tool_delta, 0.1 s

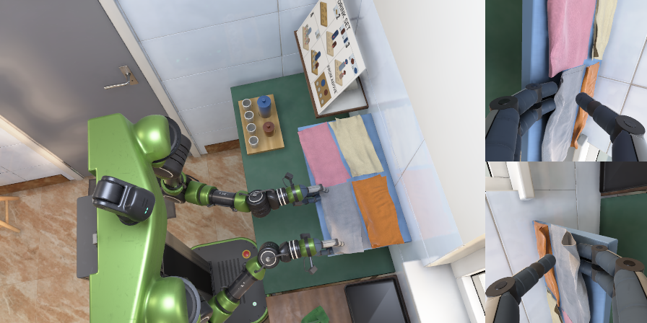R 129 1440 282, 82 55 14, -55 83 -9, 25, tips 0 -22 145, 12 20 146, -12 20 146. L 93 1441 473, 81 56 19, 54 -83 13, 23, tips 0 21 146, 12 -19 147, -12 -19 147. Base. Camera 1825, -12 91 39, 99 13 0

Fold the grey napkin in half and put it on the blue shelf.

R500507488500500500501t500499500i500500500m500501500 L501492489500500500503t500501499i500498500m500498500 B500500500
